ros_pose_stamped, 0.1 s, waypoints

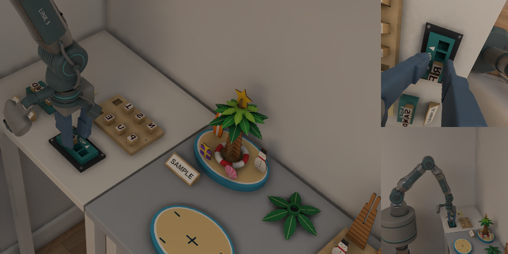R 498 -39 865, 1 0 -100, -100 2 -1, 29. Camera -76 -844 1928, 54 44 -71, 69 -72 9
pose: {position: {x: 0.4984, y: -0.0394, z: 0.8646}, orientation: {x: -0.700, y: 0.715, z: -0.001, w: 0.003}}
gripper: {position: 0.0286}

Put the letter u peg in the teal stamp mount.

pose: {position: {x: 0.5032, y: -0.0418, z: 0.8805}, orientation: {x: -0.694, y: 0.720, z: -0.002, w: 0.001}}
